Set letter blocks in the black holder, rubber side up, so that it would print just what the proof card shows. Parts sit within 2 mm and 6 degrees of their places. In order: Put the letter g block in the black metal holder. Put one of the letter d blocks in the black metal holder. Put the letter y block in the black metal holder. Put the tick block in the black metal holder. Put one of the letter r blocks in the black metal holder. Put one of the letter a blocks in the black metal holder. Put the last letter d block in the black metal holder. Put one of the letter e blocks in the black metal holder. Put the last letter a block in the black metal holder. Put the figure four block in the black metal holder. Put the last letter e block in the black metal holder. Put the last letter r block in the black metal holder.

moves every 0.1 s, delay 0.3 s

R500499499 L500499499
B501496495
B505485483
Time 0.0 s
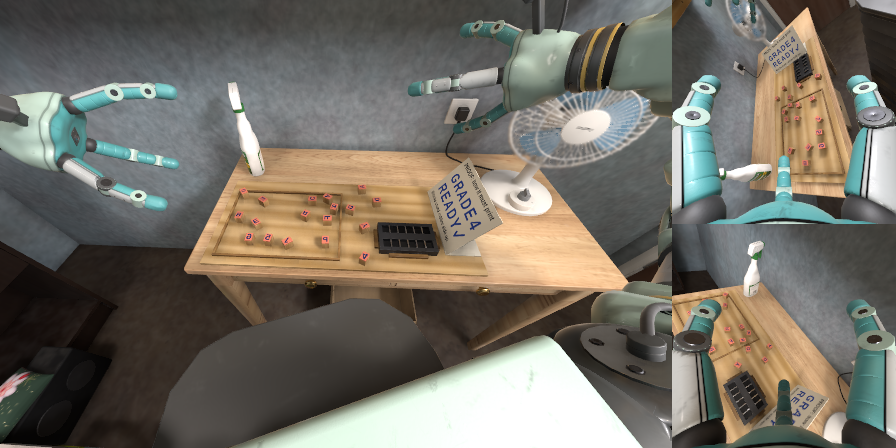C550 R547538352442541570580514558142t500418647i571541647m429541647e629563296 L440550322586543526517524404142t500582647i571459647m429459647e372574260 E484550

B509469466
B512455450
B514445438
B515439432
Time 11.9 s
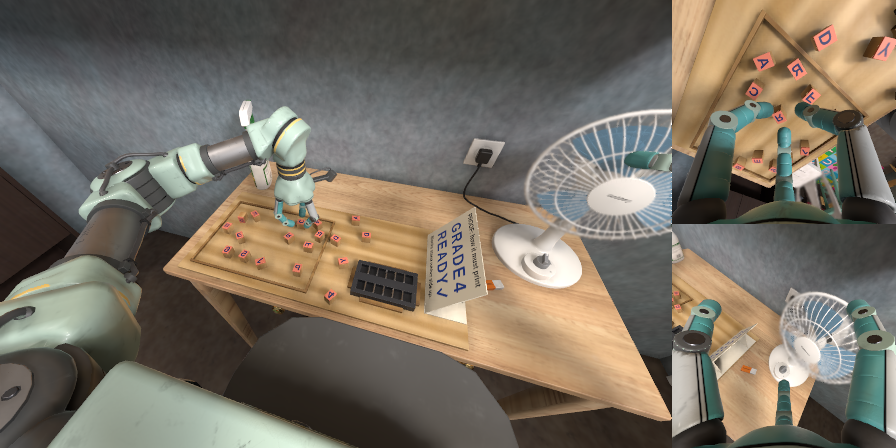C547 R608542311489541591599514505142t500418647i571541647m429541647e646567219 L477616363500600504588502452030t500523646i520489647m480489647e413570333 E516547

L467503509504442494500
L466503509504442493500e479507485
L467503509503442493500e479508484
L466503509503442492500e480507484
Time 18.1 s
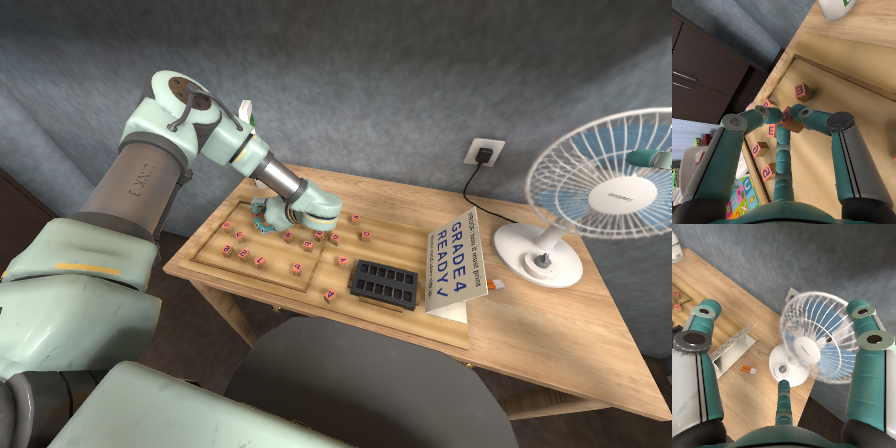C547 R608537307489541591599514506142t500418647i571541647m429541647e647562216 L452613366423544546561534571014t500517647i509494645m485491647e452535337 E516547

L499520499
L499517499
L499512500
L499509499
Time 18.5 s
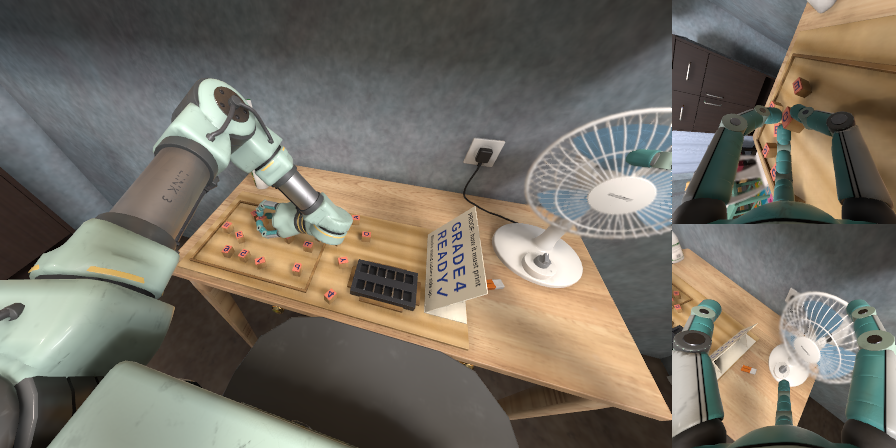C547 R608537307489541591599514506142t500418647i571541647m429541647e647562216 L453618365420537546559547566015t500517647i509494645m485491647e458540338 E516547

hold
hold
hold
hold
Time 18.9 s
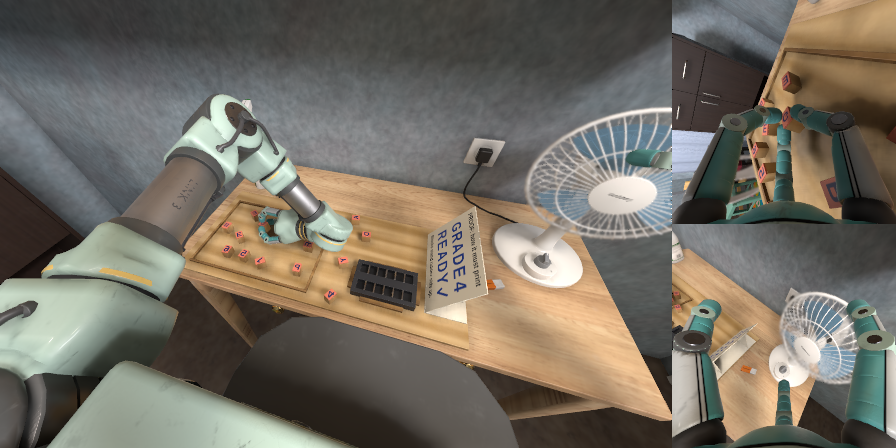C547 R608537307489541591599514506142t500418647i571541647m429541647e647562216 L453622365419537546559547566015t500517647i509494645m485491647e459544338 E516547

hold
hold
L498499500
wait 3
L499500500
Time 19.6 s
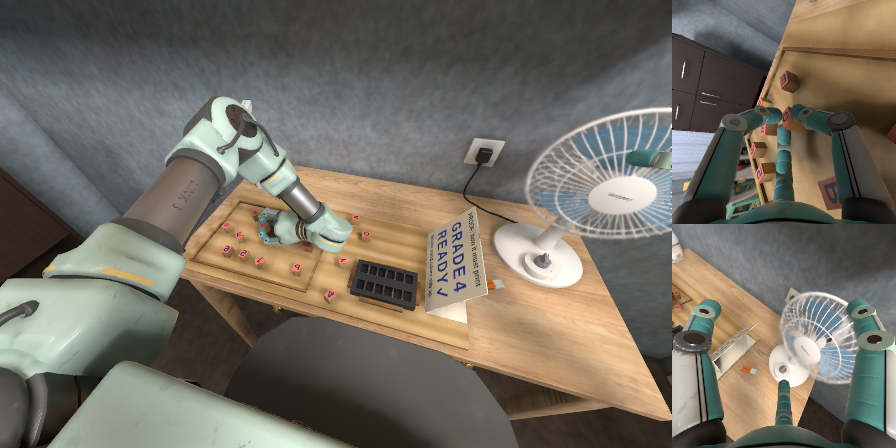C547 R608537307489541591599514506142t500418647i571541647m429541647e647562216 L453622365420537546559546566015t500517647i509494645m485491647e458544338 E516547

Lm502503499
L499501499t500499500m501501500
Lt500501500i501500500m499500500
Lt500502500i502499500m498499500
Lt500504499i504498500m497499499
Lt500505500i504497501m496498500
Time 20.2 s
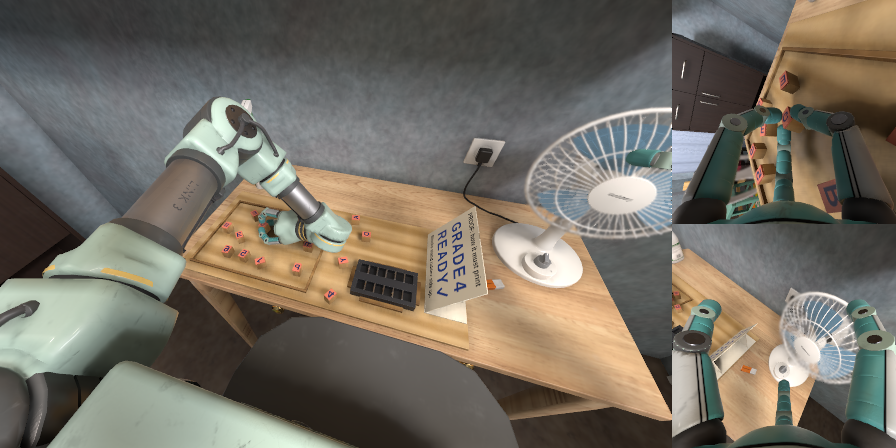C547 R608537307489541591599514506142t500418647i571541647m429541647e647562216 L453623365420537546559546566015t500518647i509494645m484491647e458544338 E516547

Lt500504500i507496501m497498500
Li507496501
Li506497501
hold
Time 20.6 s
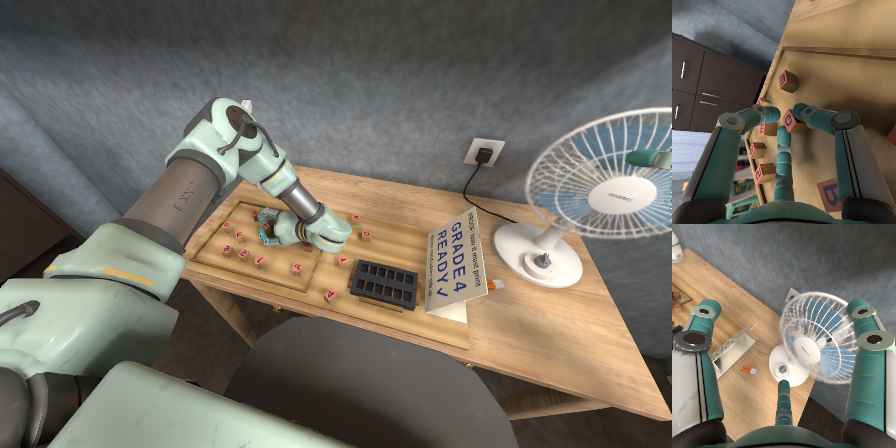C547 R608537307489541591599514506142t500418647i571541647m429541647e647562216 L453623365420537546559546566023t500522647i513492645m481489647e458544338 E516547

hold
hold
hold
hold
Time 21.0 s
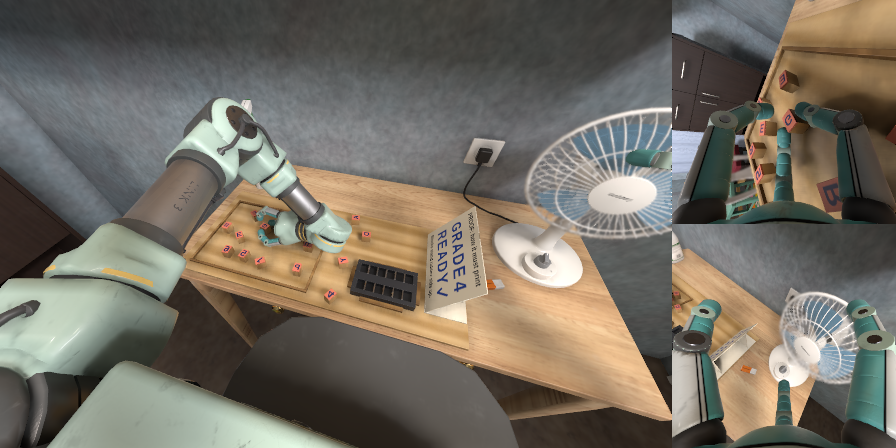C547 R608537307489541591599514506142t500418647i571541647m429541647e647562216 L453623365420537546559546566030t500523647i519489646m480488647e458544338 E516547

L499498500
L500493499
L502486498500500499500t500503500i504498501m497499500
L503479497498500495500
L503477496494500490500
L499481497489500482500
L496488498485500476500
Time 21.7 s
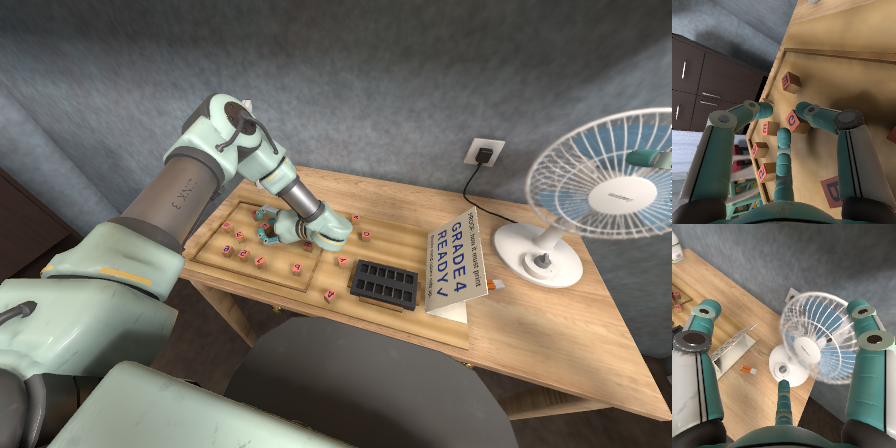C547 R608537307489541591599514506142t500418647i571541647m429541647e647562216 L454620365420539546560546566034t500525647i522487647m478488647e458541337 E516547

L493493500482500468500e414494489
L492494500478500462500
L490494501476500458500
L490495501476500457500
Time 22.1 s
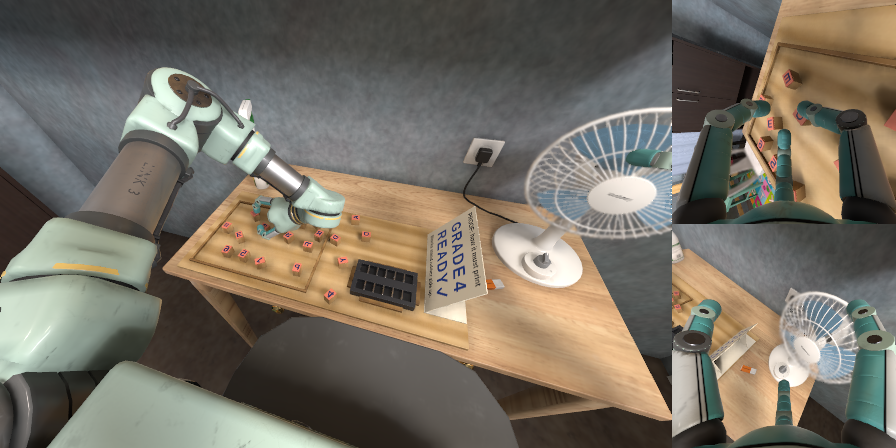C547 R608537307489541591599514506142t500418647i571541647m429541647e647562216 L454616364433564538571539559037t500526647i523487647m477487647e438534336 E516547

L491496501478500460500
L493497501481500465500
L494497501485500473500
L496498500490500480500
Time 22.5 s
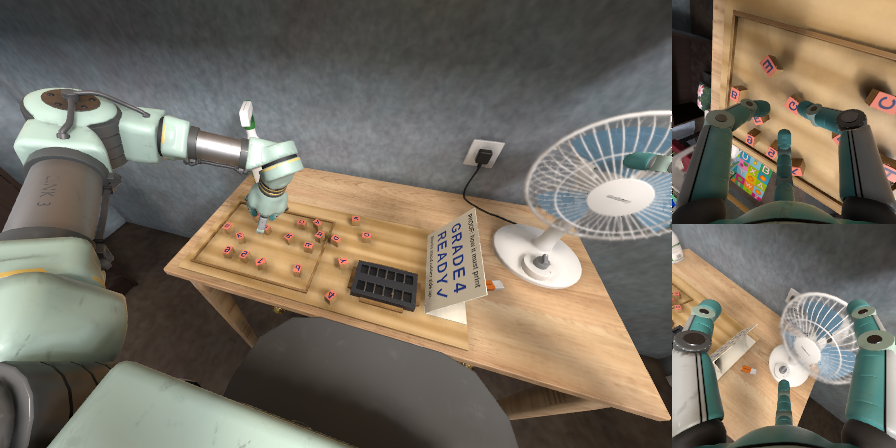C547 R608543311489541591599514505142t500418647i571541647m429541647e646567219 L452621368472595516585516551037t500526647i523487647m477487647e407544331 E516547

L497498500494500489500
hold
hold
L500499499
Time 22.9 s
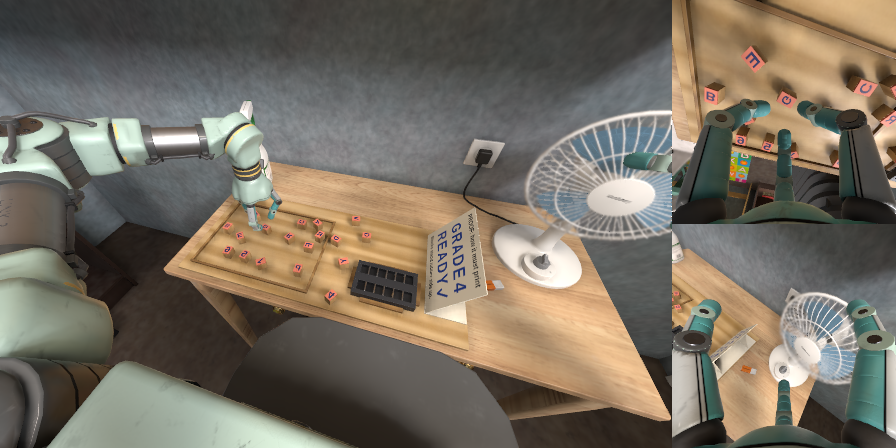C547 R608542311489541591599514505142t500418647i571541647m429541647e647567219 L452620368499600501587500550037t500526647i523487647m477487647e398548325 E516547

hold
hold
hold
hold
L500499498
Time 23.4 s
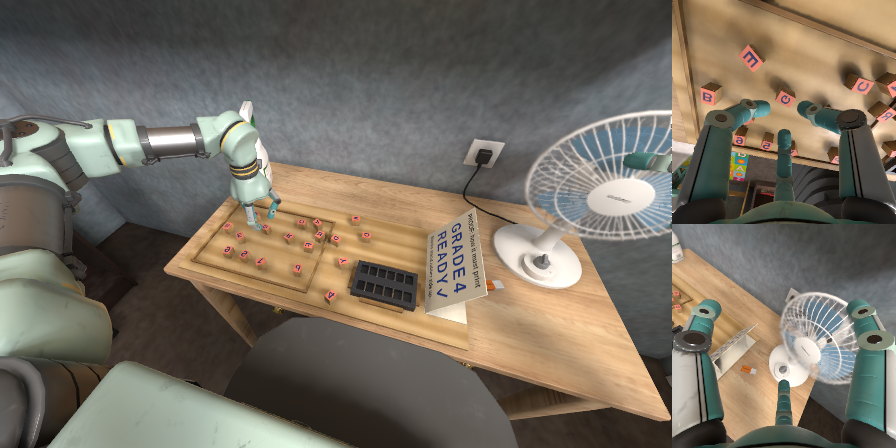C547 R608542311489541591599514505142t500418647i571541647m429541647e646567219 L452620368499600500587500549037t500526647i523487647m477487647e397548325 E516547

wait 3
L499500499500504499500
L499501499500510499500
L499502499500518500500
L498503500500525500500
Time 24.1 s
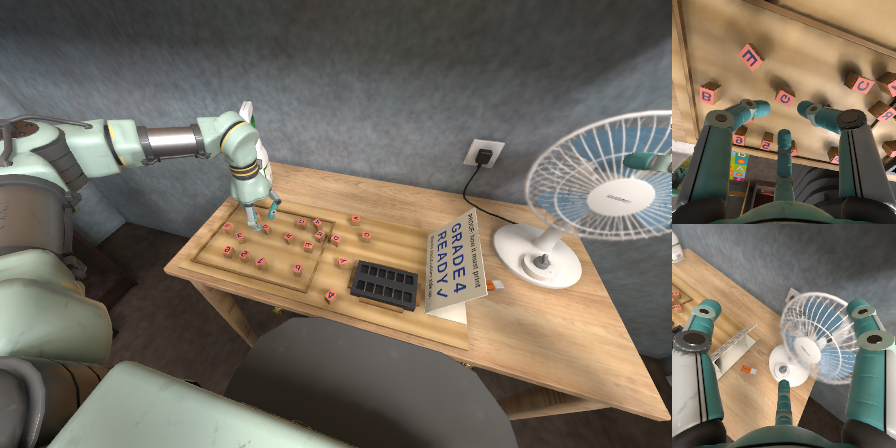C547 R608542311489541591599514505142t500418647i571541647m429541647e646567219 L452621368500600500587500549037t500526647i523487647m477487647e397549325 E516547

L498503500500528500500
L498504499500529500500
L498503499500525500500
L499502499500519500500
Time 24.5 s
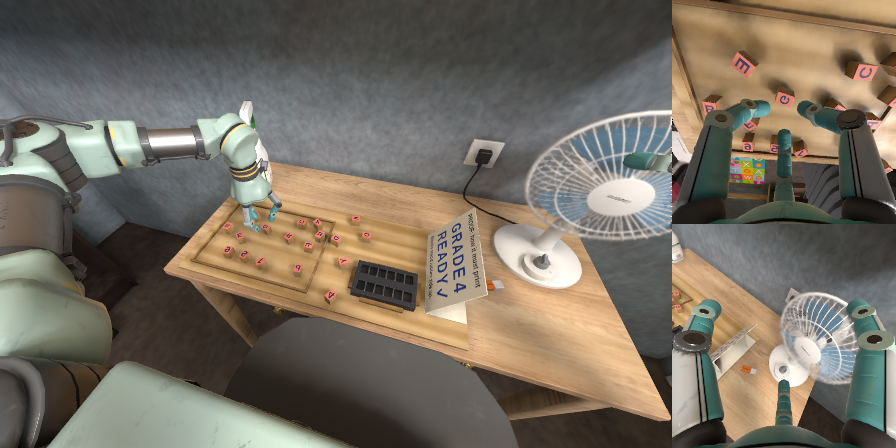C547 R608543311489541591599514505142t500418647i571541647m429541647e646567219 L451622368500600500597500526037t500526647i523487647m477487647e397549325 E516547

L499501499500511500500
hold
L499499499
hold
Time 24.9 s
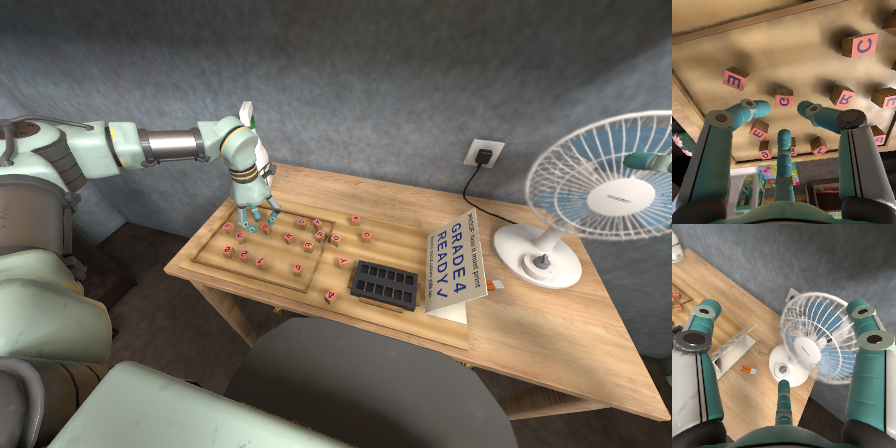C547 R608542311489541591599514505142t500418647i571541647m429541647e646567219 L451623368500600500600500501037t500526647i523487647m477487647e397548325 E516547

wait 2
L500504499
L500510498
L500515498
L500516499
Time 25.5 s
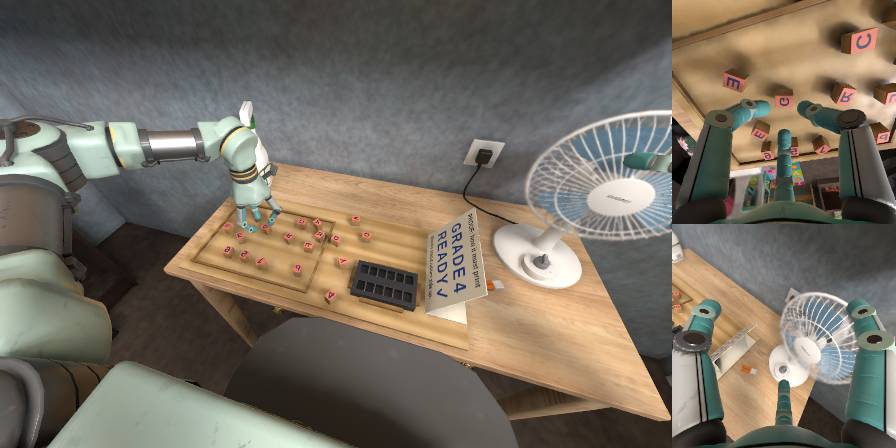C547 R608542311489541591599514505142t500418647i571541647m429541647e646567219 L451623368500600500600500500037t500526647i523487647m477487647e397548324 E516547

L500514499
L500511499t500495500i496503500m505502500
Li495503500
Lt500495500i495503500m506503500
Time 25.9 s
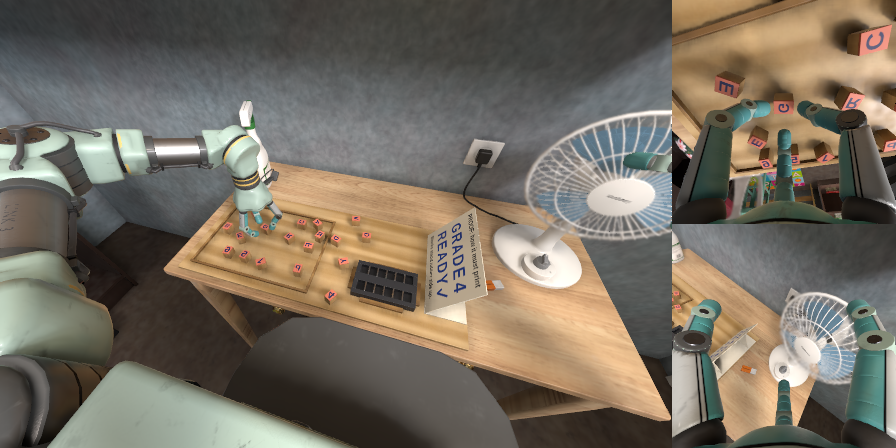C547 R608543311489541591599514505142t500418647i571541647m429541647e646567219 L451629368500600500600500500037t500526647i523487647m477487647e398551325 E516547

L499499499i497501499m503502499
Lt500496499i495503498m505503498
L499494499
L501489498t500495498i495504498m504502498
